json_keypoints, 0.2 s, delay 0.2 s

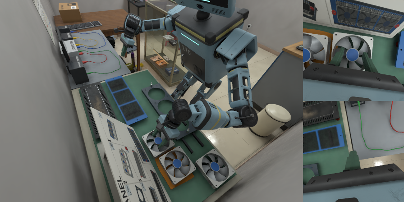R 516 -231 1010, 42 1 -91, 3 -100 0, 0. L 585 377 893, 43 -2 -90, -6 -100 0, 55. Base. Camera 788 614 1515, -36 -56 -75, -87 48 5
{"right": {"points": [465.4, -232.6, 1119.4, 515.4, -221.4, 1010.4, 516.0, -241.3, 1010.5]}, "left": {"points": [533.3, 379.8, 1001.2, 582.7, 339.6, 892.8, 587.1, 414.7, 893.1]}, "base": [0.0, 0.0, 0.000]}

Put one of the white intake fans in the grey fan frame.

{"right": {"points": [465.6, -232.7, 1119.2, 515.6, -221.2, 1010.2, 516.2, -241.6, 1010.3]}, "left": {"points": [533.4, 379.8, 999.5, 583.4, 359.4, 890.9, 585.4, 394.5, 890.9]}}
